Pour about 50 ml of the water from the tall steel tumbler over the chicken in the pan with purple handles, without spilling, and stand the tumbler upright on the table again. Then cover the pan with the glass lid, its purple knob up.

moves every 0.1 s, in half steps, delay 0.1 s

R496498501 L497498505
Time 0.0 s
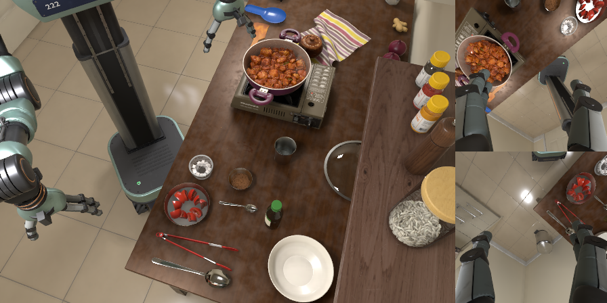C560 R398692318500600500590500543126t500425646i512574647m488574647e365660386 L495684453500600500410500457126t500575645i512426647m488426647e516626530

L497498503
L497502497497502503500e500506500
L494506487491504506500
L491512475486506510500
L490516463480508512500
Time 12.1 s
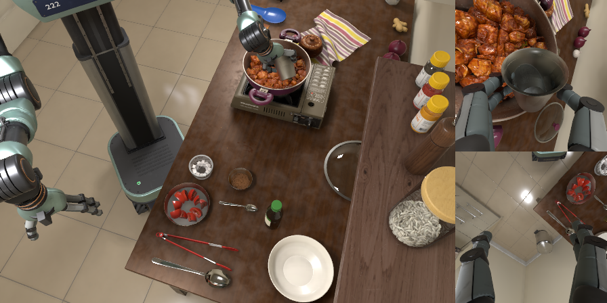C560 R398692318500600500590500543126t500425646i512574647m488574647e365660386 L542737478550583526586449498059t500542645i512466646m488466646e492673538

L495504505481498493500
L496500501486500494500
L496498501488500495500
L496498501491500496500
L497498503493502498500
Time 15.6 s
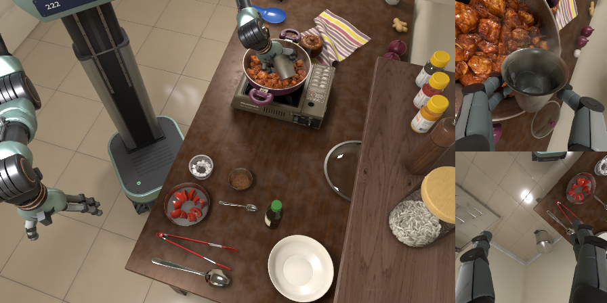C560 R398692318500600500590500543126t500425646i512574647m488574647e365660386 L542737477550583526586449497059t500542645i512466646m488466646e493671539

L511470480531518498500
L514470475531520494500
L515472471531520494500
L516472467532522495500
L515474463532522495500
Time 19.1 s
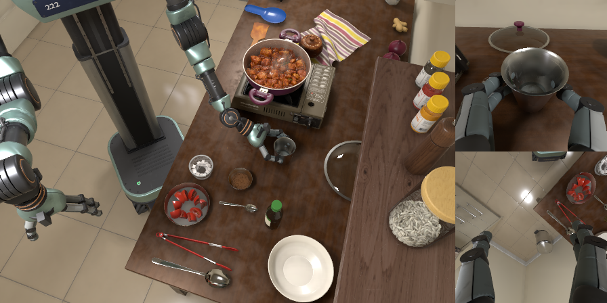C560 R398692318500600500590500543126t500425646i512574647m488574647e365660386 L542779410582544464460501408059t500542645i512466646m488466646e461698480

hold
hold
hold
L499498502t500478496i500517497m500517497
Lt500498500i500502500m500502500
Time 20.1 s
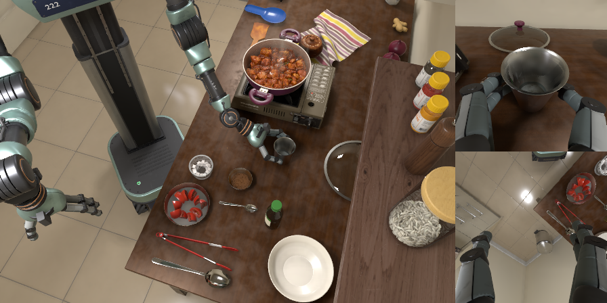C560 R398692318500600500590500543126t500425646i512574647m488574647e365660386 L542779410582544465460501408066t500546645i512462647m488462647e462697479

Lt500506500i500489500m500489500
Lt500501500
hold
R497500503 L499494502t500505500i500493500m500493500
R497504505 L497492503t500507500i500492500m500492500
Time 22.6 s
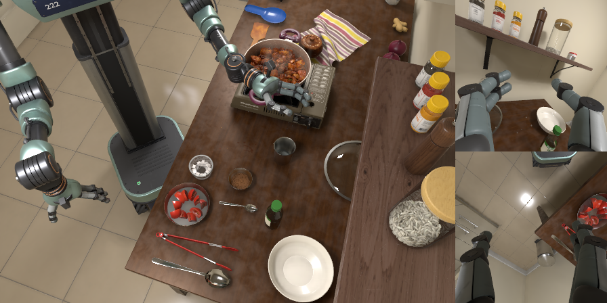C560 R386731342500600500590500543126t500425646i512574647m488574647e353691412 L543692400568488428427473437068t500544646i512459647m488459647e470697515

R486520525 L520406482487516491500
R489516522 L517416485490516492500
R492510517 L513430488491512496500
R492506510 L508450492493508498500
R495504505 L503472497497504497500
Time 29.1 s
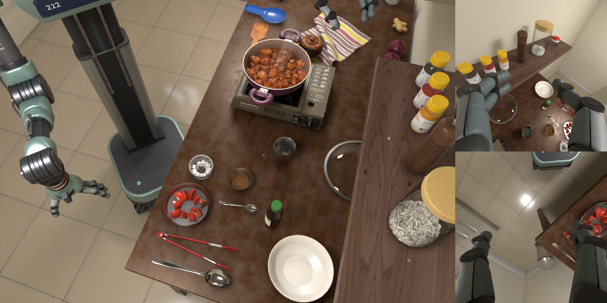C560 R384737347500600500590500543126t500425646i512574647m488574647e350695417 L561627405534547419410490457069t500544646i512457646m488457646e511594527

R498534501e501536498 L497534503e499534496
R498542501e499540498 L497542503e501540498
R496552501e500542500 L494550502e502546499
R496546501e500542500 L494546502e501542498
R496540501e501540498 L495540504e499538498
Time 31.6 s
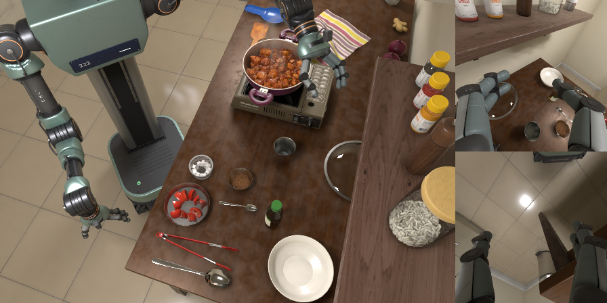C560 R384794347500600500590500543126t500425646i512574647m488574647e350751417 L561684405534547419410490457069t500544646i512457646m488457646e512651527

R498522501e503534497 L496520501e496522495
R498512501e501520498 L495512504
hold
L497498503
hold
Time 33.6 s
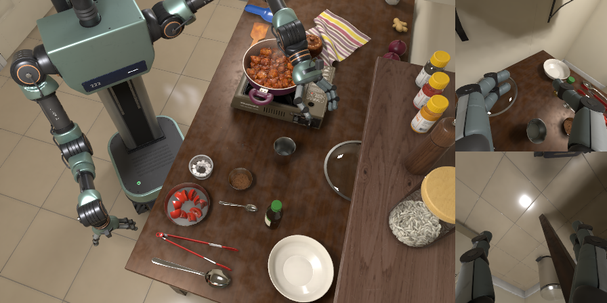C560 R384820347500600500590500543126t500425646i512574647m488574647e350778417 L560711405534547419410490457069t500544646i512457646m488457646e512678527

R498538501e501540498 L497536503e499536498
R498538501e501540498 L497538503e499536498
R498536501e501538498 L497536503e499534496
R498540501e501540498 L496538501e499536498
R498538501e501540498 L496536501e499536498
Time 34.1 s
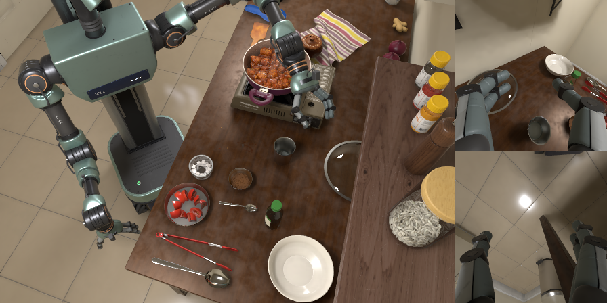C560 R384830347500600500590500543126t500425646i512574647m488574647e350787417 L560721405534548419410490457069t500544646i512457646m488457646e512687527

R498540501e502542499 L497540503e499538498
R498540501e502540499 L499540502e499540498
R498540501e501540498 L497538503e499538498
R499540502e501540498 L496538501e499536498
R498538501e502540499 L496536501e499536498
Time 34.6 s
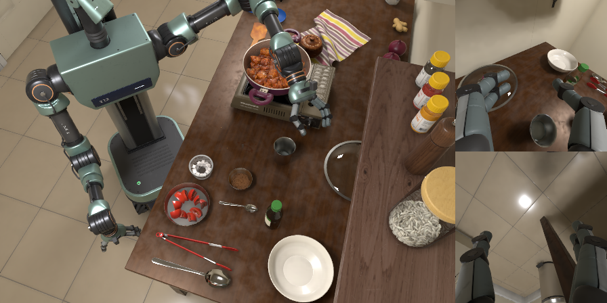C560 R383841347500600500590500543126t500425646i512574647m488574647e350798417 L561732405534547419410490457069t500544646i512457646m488457646e512698527

R498538501e501540498 L496538501e499536498
R498538501e501540498 L497536503e499538498
R500538500e501540498 L497536503e499538498
R498540501e502540499 L497538503e499538498
R498540501e502540499 L498540501e499536496
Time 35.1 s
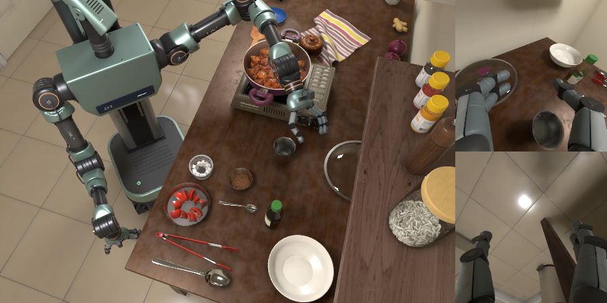C560 R384853347500600500590500543126t500425646i512574647m488574647e350812417 L560744405534547419410490457069t500544646i512457646m488457646e512711527

R498538501e502540499 L498536501e499534496
R498532501e501540498 L496530501e497532497
R499524502e501536498 L497522503e497528497
R500514500e501522498 L497512503e498516499
L497504503
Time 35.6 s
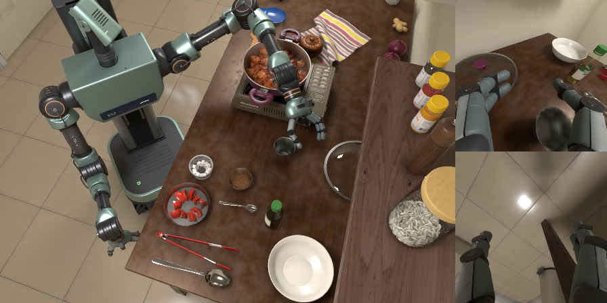C560 R383861347500600500590500543126t500425646i512574647m488574647e350820417 L561752405534547419410490457069t500544646i512457646m488457646e511719527

hold
hold
hold
hold
hold
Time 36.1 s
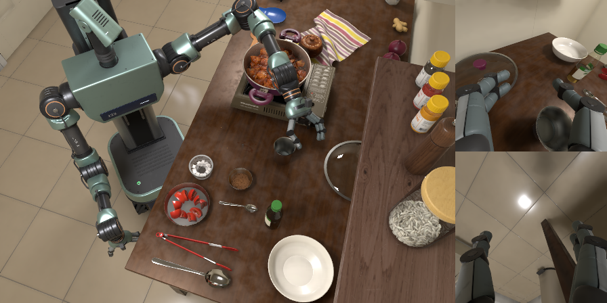C560 R384861347500600500590500543126t500425646i512574647m488574647e350821417 L560752405534547419410490457069t500544646i512457646m488457646e511720527

hold
L508500500504498499500t500499500i500501500m500501500
L525506499508494498500
R498500501 L549512497513488494500
L574516496517482493500
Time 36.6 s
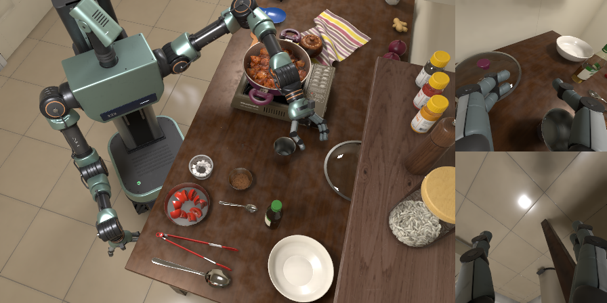C560 R384861347500600500590500543126t500425646i512574647m488574647e350821417 L565753405537550422412492454068t500544646i512458646m488458646e511716524

L587518491520480490500
L594522487522478490500
L598524486520478488500
L595524484515478488500
L593522483513480486500
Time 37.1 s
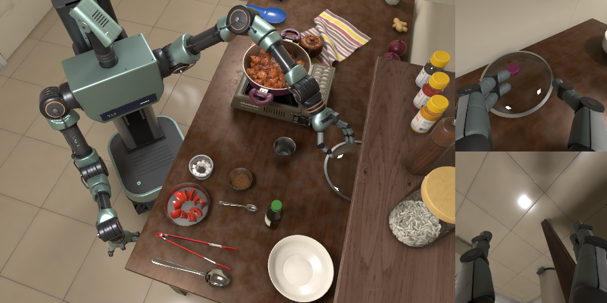C560 R384861347500600500590500543126t500425646i512574647m488574647e350821417 L590760402555559440422510438068t500544646i512458646m488458646e508704498

L581520484510484485500
L559514490507488488500
L536508494502492491500
L515500500
hold
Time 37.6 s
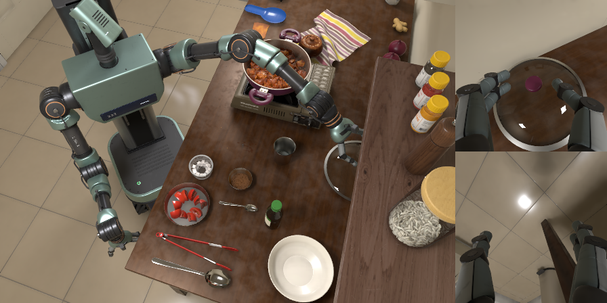C560 R384861347500600500590500543126t500425646i512574647m488574647e350821417 L607765398566556451431521431068t500544646i512458646m488458646e508713477

hold
hold
hold
hold
hold
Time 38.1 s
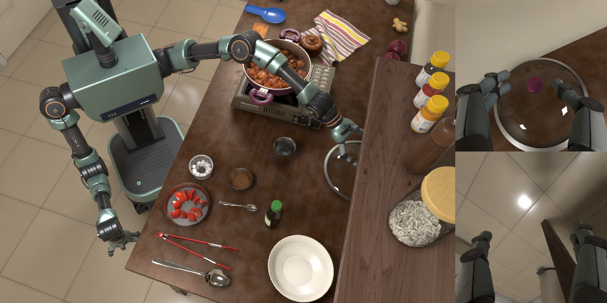C560 R384861347500600500590500543126t500425646i512574647m488574647e350821417 L607765398567556451431521431068t500544646i512458646m488458646e508713477

L499498502
hold
hold
hold
hold
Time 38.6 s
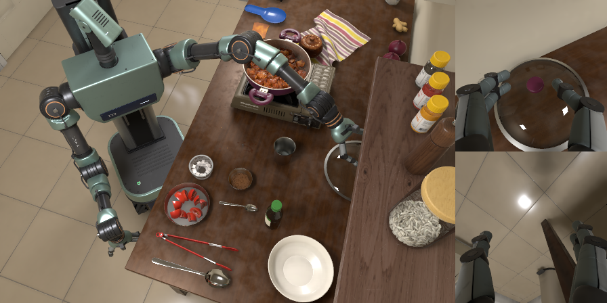C560 R384861347500600500590500543126t500425646i512574647m488574647e350821417 L608765398567556451431521431068t500544646i512458646m488458646e509714477

hold
hold
hold
hold
hold
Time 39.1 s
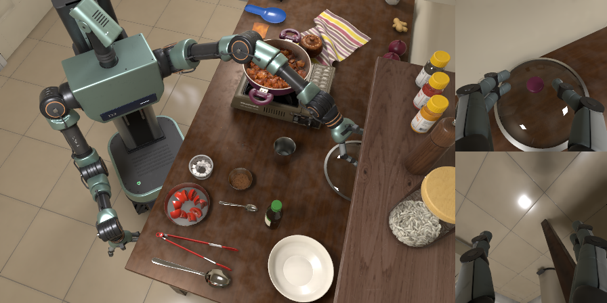C560 R384861347500600500590500543126t500425646i512574647m488574647e350821417 L608765399567556451431521431068t500544646i512458646m488458646e509714477

hold
hold
hold
hold
hold
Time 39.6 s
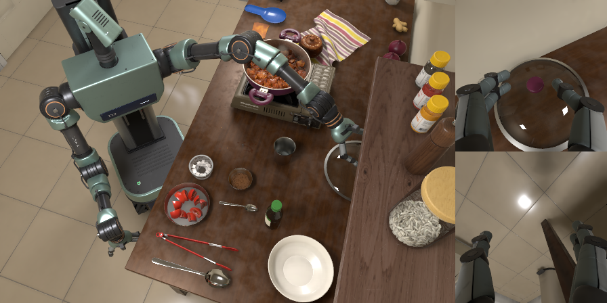C560 R384861347500600500590500543126t500425646i512574647m488574647e350821417 L608765399567556451431521431068t500544646i512458646m488458646e509714477

hold
hold
hold
hold
hold
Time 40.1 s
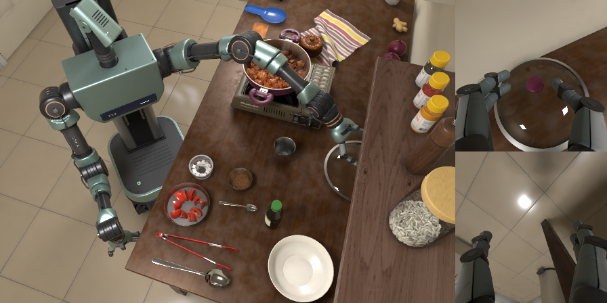C560 R384861347500600500590500543126t500425646i512574647m488574647e350821417 L608765399567556451431521431068t500544646i512458646m488458646e509714477

hold
hold
hold
hold
hold
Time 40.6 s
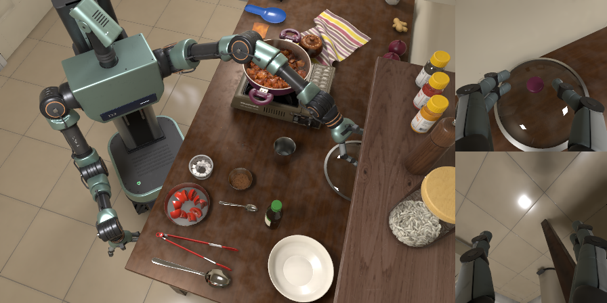C560 R384861347500600500590500543126t500425646i512574647m488574647e350821417 L608765398567556451431521431068t500544646i512458646m488458646e509714477

hold
hold
hold
hold
hold
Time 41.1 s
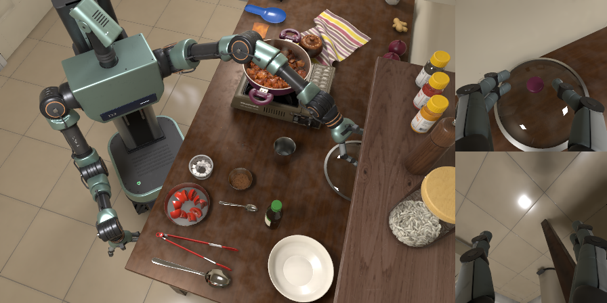C560 R384861347500600500590500543126t500425646i512574647m488574647e350821417 L608765398567556451431521431068t500544646i512458646m488458646e509714477

hold
hold
hold
hold
hold
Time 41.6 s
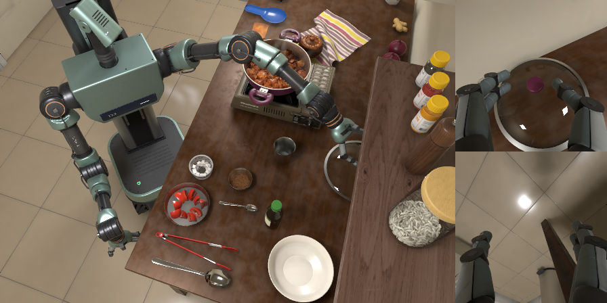C560 R384861347500600500590500543126t500425646i512574647m488574647e350821417 L608765398567556451431521431068t500544646i512458646m488458646e509714477

hold
hold
hold
hold
hold
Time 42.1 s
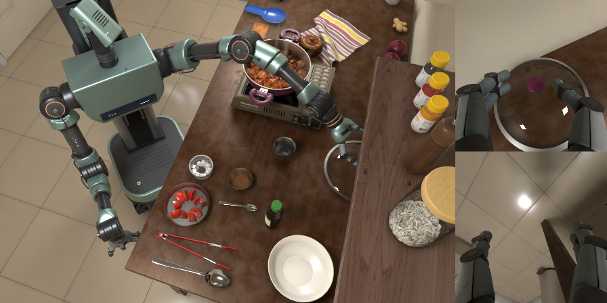C560 R384861347500600500590500543126t500425646i512574647m488574647e350821417 L608765399567556451431521431068t500544646i512458646m488458646e509714477

hold
hold
hold
hold
L499506498t500497500i500503500m500503500
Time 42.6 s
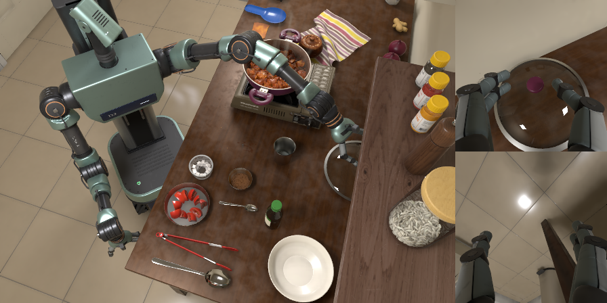C560 R384861347500600500590500543126t500425646i512574647m488574647e350821417 L608765399567556451431521431068t500544646i512458646m488458646e509714477

L504516493t500496500
L509532489t500484498i500512499m500512499
L513544486501500498500t500495500i500505500m500505500
L511544489t500495499i500505500m500505500
L506536492t500503501i500499501m500499501
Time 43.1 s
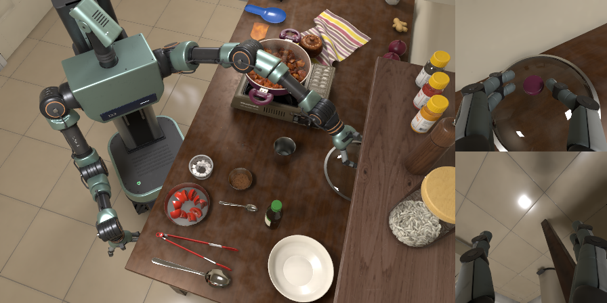C560 R384862347500600500590500543126t500425646i512574647m488574647e350821417 L610774396567556451431522431050t500534645i512466646m488466646e509719472

L501526498
L498518501i500499500m500499500
L498508501t500501500
hold
hold
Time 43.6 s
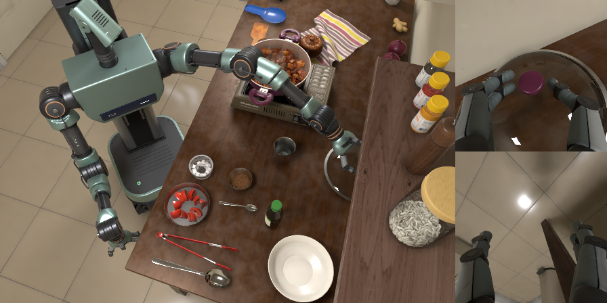C560 R383861347500600500590500543126t500425646i512574647m488574647e350821417 L611779395567556451431522431053t500536646i512465647m488465647e510725469

Lt500496500i500504500m500504500
Lt500488500i500512500m500512500
hold
L497500503t500488500i500512500m500512500
Lt500488500i500512500m500512500
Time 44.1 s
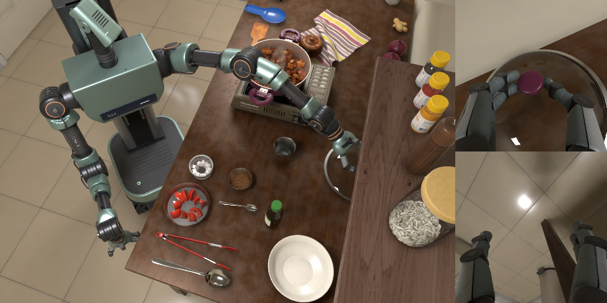C560 R383862347500600500590500543126t500425646i512574647m488574647e350821417 L611780395567556451431522431031t500524646i512475647m488476647e510725469

Lt500489500i500499500m500512500
Lt500489495i500509496m500507497
Lt500478488i500520491m500513493
Lt500469481i500529487m500520488
Lt500471483i500528489m500520491
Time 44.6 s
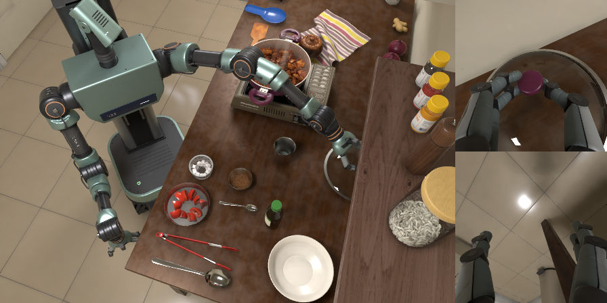C560 R384862347500600500590500543126t500425646i512574647m488574647e350821417 L611780395567556451431522431021t500519645i512477646m488484645e510725469

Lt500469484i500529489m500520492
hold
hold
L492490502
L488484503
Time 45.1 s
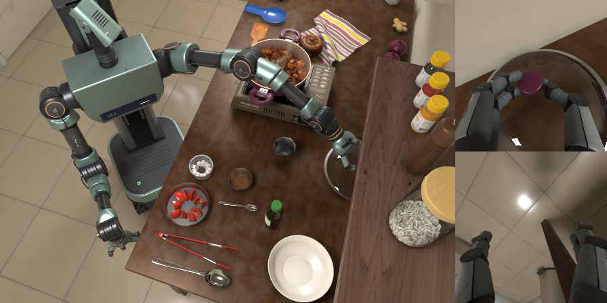C560 R384861347500600500590500543126t500425646i512574647m488574647e350821417 L612780395567556452431523431020t500519644i512478646m488485644e510725469

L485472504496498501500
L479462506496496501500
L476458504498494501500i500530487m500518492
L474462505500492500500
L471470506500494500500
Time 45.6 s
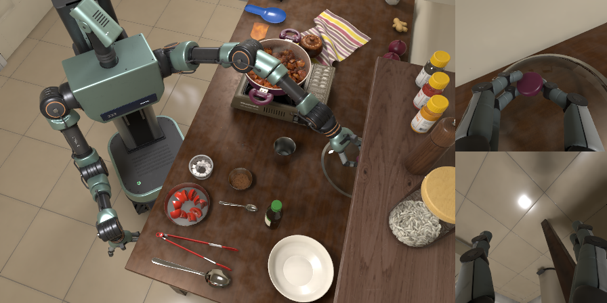C560 R384861347500600500590500543126t500425646i512574647m488574647e350821417 L608774396569556453434522428017t500516644i512478646m488486644e509718472

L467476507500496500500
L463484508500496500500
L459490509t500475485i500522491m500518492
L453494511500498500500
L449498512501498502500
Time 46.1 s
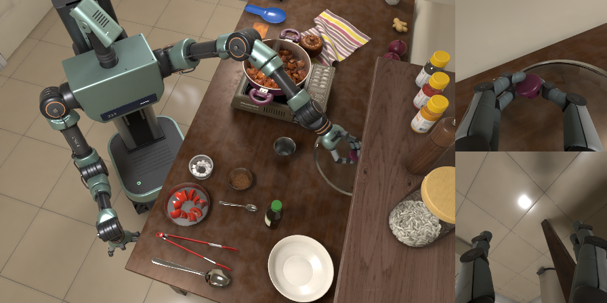C560 R384862347500600500590500543126t500425646i512574647m488574647e350821417 L600770397570556456436522426012t500514643i512483644m488487645e506710477

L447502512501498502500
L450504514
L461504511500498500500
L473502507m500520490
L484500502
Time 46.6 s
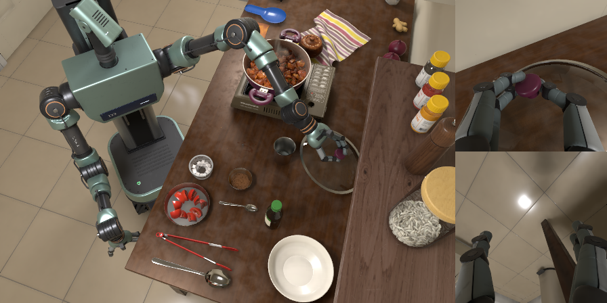C560 R384861347500600500590500543126t500425646i512574647m488574647e350821417 L589771400571555457437522425012t500514643i512483644m488486645e505704483

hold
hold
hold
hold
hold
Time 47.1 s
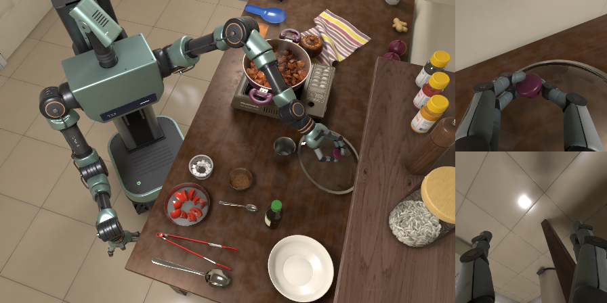C560 R383862347500600500590500543126t500425646i512574647m488574647e350821417 L587771400571555457438523425012t500514643i512483644m488486645e505704484

hold
L499500502t500477487i500520493m500516493
L500504500t500483492i500514496m500511495
L504508499t500494498i500505499m500504499
L503512497t500501500i500499500m500499500
